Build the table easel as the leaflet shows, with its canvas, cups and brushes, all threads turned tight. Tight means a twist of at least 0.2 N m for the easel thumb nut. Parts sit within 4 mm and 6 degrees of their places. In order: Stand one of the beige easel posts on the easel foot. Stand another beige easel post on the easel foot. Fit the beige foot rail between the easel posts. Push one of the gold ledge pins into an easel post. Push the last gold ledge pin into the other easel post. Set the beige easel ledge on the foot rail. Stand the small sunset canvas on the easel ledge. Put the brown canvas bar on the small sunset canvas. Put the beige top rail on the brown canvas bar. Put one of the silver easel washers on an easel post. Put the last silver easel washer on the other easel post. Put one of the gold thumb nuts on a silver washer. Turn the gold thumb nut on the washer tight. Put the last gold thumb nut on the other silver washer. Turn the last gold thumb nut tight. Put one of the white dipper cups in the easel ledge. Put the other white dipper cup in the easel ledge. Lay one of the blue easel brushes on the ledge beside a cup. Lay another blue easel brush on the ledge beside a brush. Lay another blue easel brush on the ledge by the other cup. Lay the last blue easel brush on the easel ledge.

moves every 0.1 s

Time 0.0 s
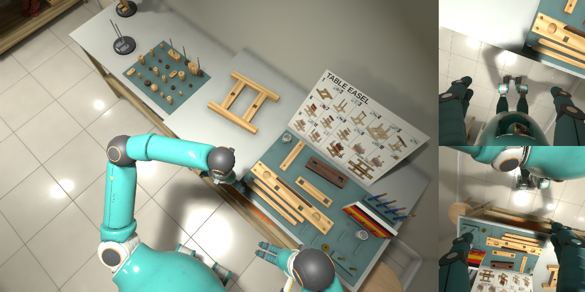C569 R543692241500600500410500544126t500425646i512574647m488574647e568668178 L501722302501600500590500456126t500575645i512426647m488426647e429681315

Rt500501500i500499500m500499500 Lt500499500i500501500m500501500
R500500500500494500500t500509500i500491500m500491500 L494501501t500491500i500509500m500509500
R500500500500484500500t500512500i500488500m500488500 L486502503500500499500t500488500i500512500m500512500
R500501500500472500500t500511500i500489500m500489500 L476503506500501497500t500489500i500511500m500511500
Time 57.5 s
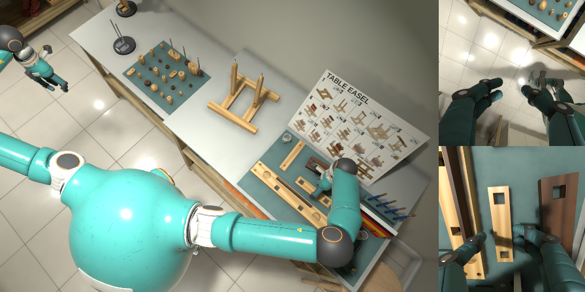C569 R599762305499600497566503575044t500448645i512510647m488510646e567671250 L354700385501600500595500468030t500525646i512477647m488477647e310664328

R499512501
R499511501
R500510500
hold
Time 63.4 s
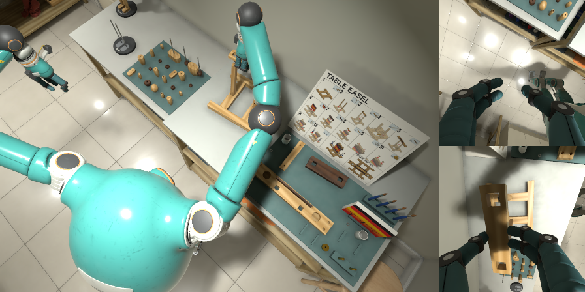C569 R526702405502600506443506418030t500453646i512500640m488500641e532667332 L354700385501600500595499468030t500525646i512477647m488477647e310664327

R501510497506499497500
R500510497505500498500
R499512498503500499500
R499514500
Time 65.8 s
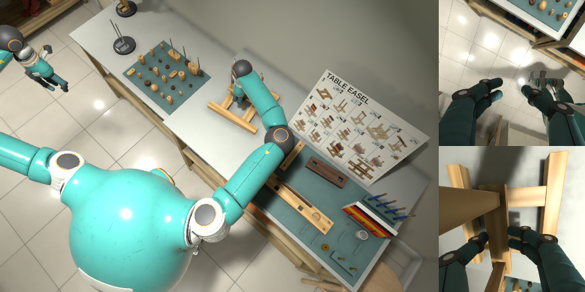C569 R526758404505599511443512418030t500453646i512500640m488500641e546694328 L354700385501600500595500468030t500525646i512477647m488477647e310664327

R500526500
R500517501
R500512500
R500508500
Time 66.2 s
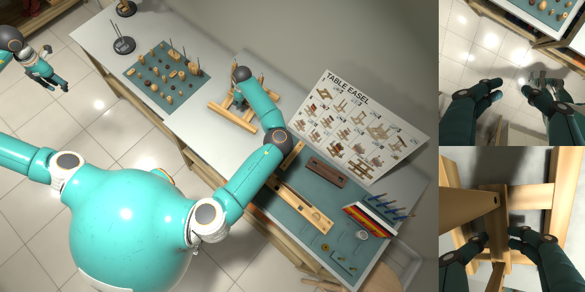C569 R526765404505599511443512418030t500453646i512500640m488500641e546698328 L354700385501600500595500468030t500525646i512477647m488477647e310664327

R500508500
R500505500
hold
hold
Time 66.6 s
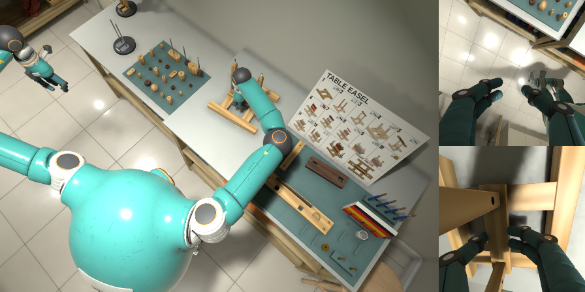C569 R526766404506599512443513419030t500453646i512500640m488500641e546699328 L354700384501600500595500468030t500525646i512477647m488477647e310664327

Rt500501500i500502501m500502501
Rt500491500i500512506m500512506
Rt500487500i500516507m500516507
Rt500486499i500517506m500517506
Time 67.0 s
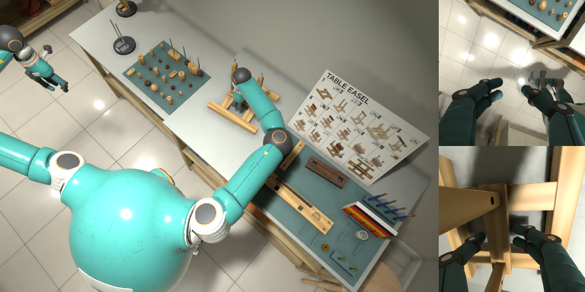C569 R526766404505599511443512418050t500444646i512511646m488511646e546699328 L354700385501600500595500468030t500525646i512477647m488477647e310664328

Rt500497500i500505503m500505503
Rt500505500i500497500m500497500
Rt500508500i500494499m500494499
Ri500495499m500495499
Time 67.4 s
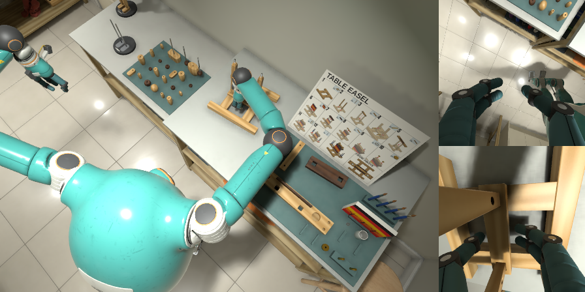C569 R526766404505599511443512418048t500446646i512512647m488512647e546699328 L354700385501600500595500468030t500525646i512477647m488477647e310664328

hold
hold
hold
R500492499
R499484498500500499500
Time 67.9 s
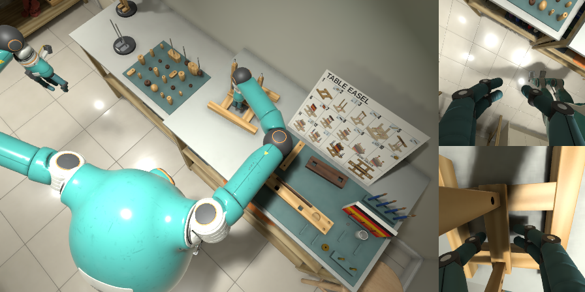C569 R526766403505599511444512418045t500448645i512510647m488510647e546699328 L354700385501600500595500468030t500525646i512477647m488477647e310664328

R496484493e504487497
R492490487500500499500
R487493479
R482494473
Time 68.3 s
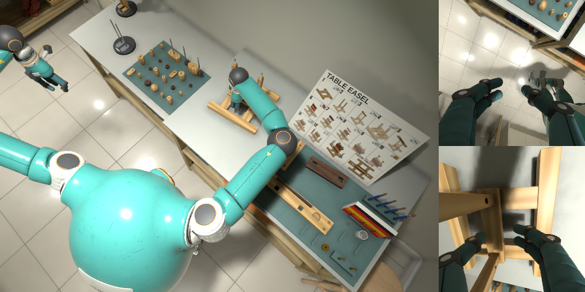C569 R523760400507599512444513419045t500448645i512510647m488510647e549694325 L354700385501600500595500468030t500525646i512477647m488477647e310664328

R484496474
R488497480
R493498490
hold
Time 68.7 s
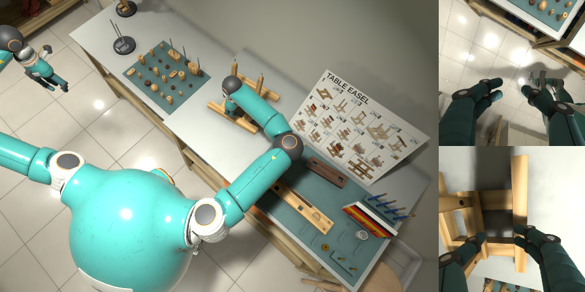C569 R517758390507599512444514419045t500448645i512510647m488510647e552693322 L354700384501600500595500468030t500525646i512477647m488477647e310664328

hold
hold
R505500493498498505500t500512500i500509500m500509500
R511499484495496510500t500515500
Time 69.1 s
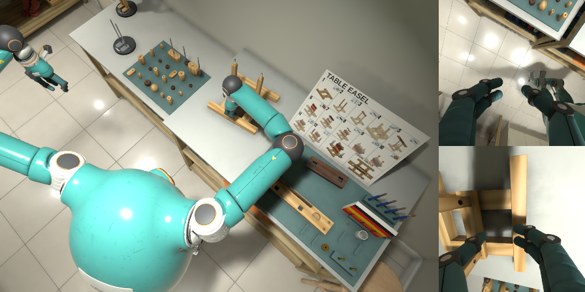C569 R517758389504599510444511418044t500449645i512511647m488511647e553693320 L354700385501600500595499468030t500525646i512477647m488477647e310664328

R520499471495492515500t500514500
R526498461496488518500t500512500
R530497455496486518500t500512500
R530496454497485516500t500512500
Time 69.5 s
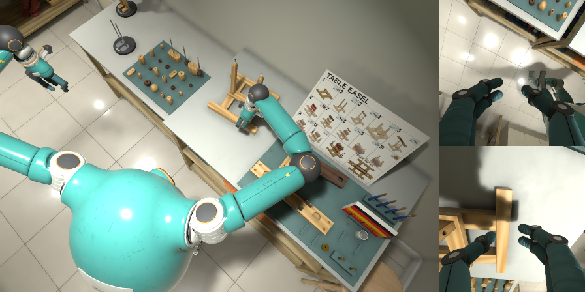C569 R527757373479598503457494410035t500467646i512519647m488519647e565694303 L354700384501600500595499468030t500525646i512477647m488477647e310664327

R530496454498485514500t500512500
R531495454499484513500t500502499i500498499m500498499
R531495455499484511500t500508497i500492497m500492497
R531495455499485510500t500502500i500499500m500499500
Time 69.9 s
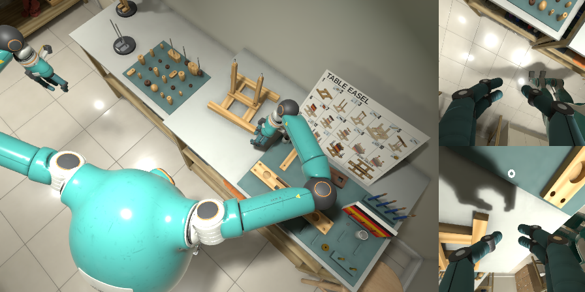C569 R540754353461592495481487403024t500476645i512517646m488517646e572692283 L354700385501600500595499468030t500525646i512477647m488477647e310664327

R530496455499486508500t500509499i500496499m500496499
R530495455499486506500t500512497i500493498m500494498
R530495455499486505500t500499501i500503501m500503501
R531495455499486505500t500497502i500506502m500506502
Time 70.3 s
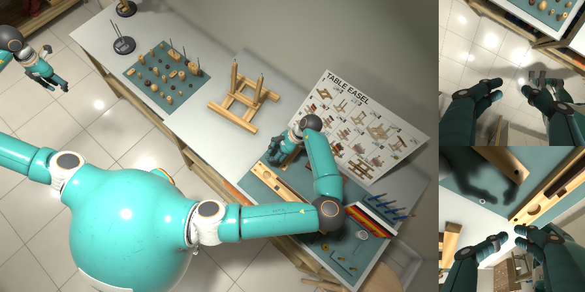C569 R552752333454588486502485401009t500486643i512512645m488512645e573687269 L354700385501600500595499468030t500525646i512477647m488477647e310664327

R531496455499487504500m500507502
R531496456499488503500t500498501i500504501
R531496456498488502500
R531496456498489501500
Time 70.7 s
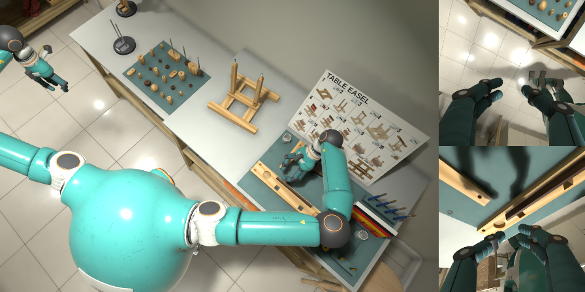C569 R565750313454585476521484404021t500480646i512519647m488519647e572681259 L354700385501600500595499468030t500525646i512477647m488477647e310664328

R531497455498489500500
R531497455497489500500
R531497456496490500500
R531498457496491499500
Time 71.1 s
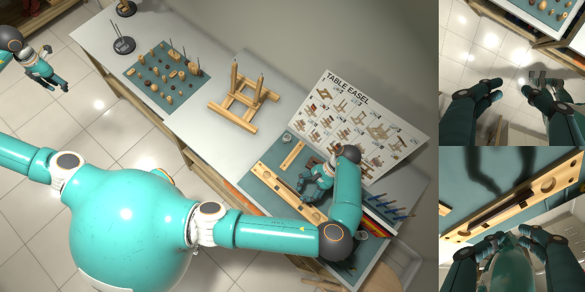C569 R579748293458584466536481409022t500480646i512519647m488519647e569676252 L354700385501600500595499468030t500525646i512477647m488477647e310664328

R531498456495492498500
R531499456495492498500
R532500457494493498500
R532500457493493498500
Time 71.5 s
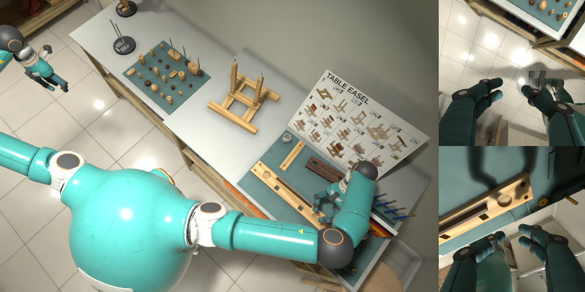C569 R593747274464582455545473415022t500480646i512519647m488519647e568673249 L354700385501600500595499468030t500525646i512477647m488477647e310664328

R531501456493493498500
R531502457492494497500
R530504459491495498500
R527506462491495499500
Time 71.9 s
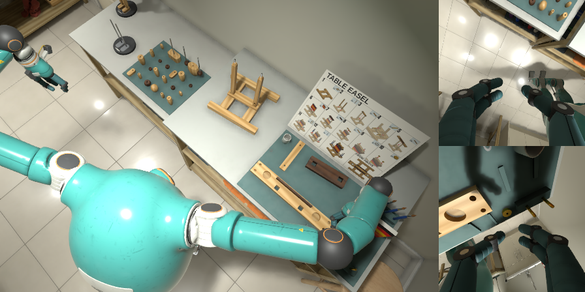C569 R606747255471577443551462423022t500480646i512519647m488519647e568673249 L354700384501600500595499468030t500525646i512477647m488477647e310664328

R519507469492495500500
R511507477494496501500
R504509484496498501500
R499509489
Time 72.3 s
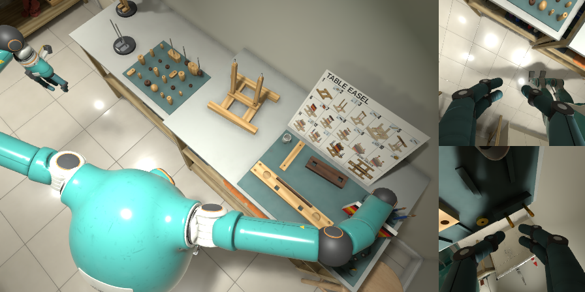C569 R612750244473571435556456429022t500480646i512519647m488519647e569677250 L354700385501600500595500468030t500525646i512477647m488477647e310664328

R498506495
hold
hold
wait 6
R499501499
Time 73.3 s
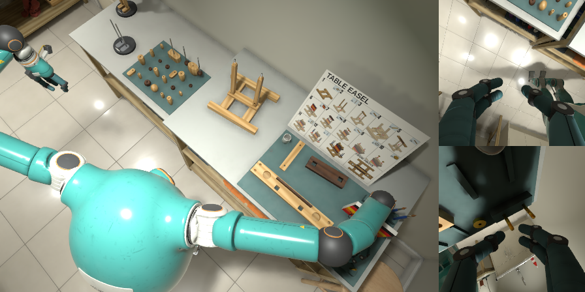C569 R611752243473571434556456430022t500480646i512519647m488519647e569677250 L354700385501600500595500468030t500525646i512477647m488477647e310664328

hold
hold
hold
R497505495500500501500
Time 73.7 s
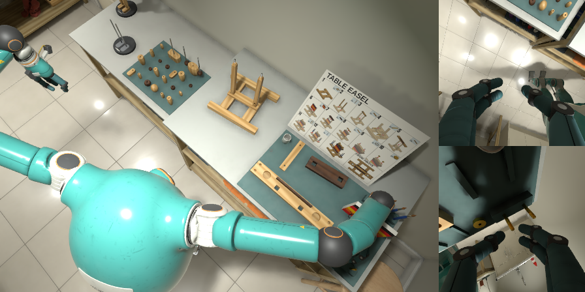C569 R611752242473571435556456430022t500480646i512519647m488519647e569676250 L354700385501600500595500468030t500525646i512477647m488477647e310664328

R495510490
R495511489
R496509491
R497505495
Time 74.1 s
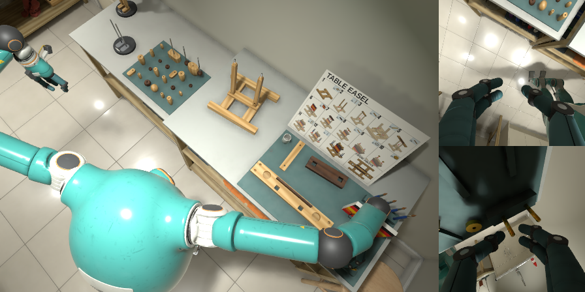C569 R609757238473570434556456430022t500480646i512519647m488519647e569676249 L354700385501600500595500468030t500525646i512477647m488477647e310664328

hold
hold
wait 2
R501501501
hold
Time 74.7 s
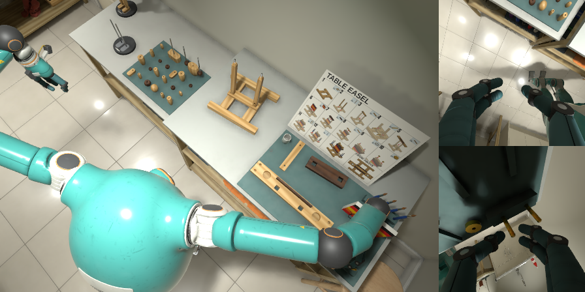C569 R609757238473570434556456430022t500480646i512519647m488519647e569676249 L354700385501600500595500468030t500525646i512477647m488477647e310664328

R500500501
hold
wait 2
Rt500505500i500494500m500495500
hold
